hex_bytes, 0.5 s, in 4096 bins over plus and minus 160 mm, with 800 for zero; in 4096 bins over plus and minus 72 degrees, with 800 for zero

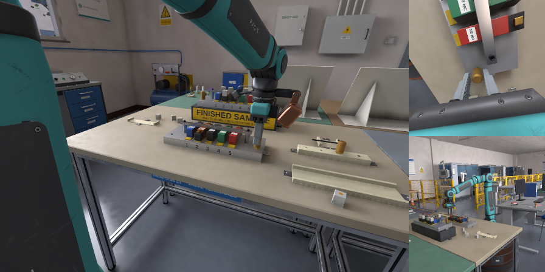R 172 241 543, 0 100 0, 40 1 92, 30. Base. Camera 1107, 0 39 92, 100 -1 0

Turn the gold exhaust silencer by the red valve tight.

7FE7FC8028027FD15BBB0800800800
